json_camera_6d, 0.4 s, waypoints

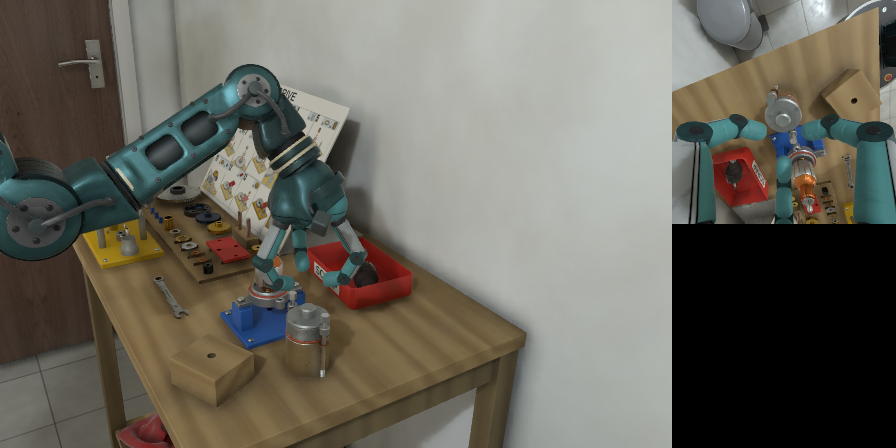R -38 75 770, -2 92 39, -95 -14 27, 44, tips 0 -30 137, 26 15 137, -26 15 137. Base. Camera 494, 2 -92 -39
{"arm": {"position": [-0.038, 0.075, 0.770], "rotation": [-0.303, 0.368, -0.879, -0.953, -0.136, 0.271], "gripper": 0.044, "thumb": [0.000, -0.030, 0.137], "index": [0.026, 0.015, 0.137], "middle": [-0.026, 0.015, 0.137]}, "base": [0.000, 0.000, 0.000]}

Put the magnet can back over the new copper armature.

{"arm": {"position": [-0.035, 0.082, 0.768], "rotation": [-0.332, 0.361, -0.872, -0.943, -0.148, 0.298], "gripper": 0.044, "thumb": [0.000, -0.030, 0.137], "index": [0.027, 0.015, 0.137], "middle": [-0.027, 0.015, 0.137]}, "base": [0.000, 0.000, 0.000]}
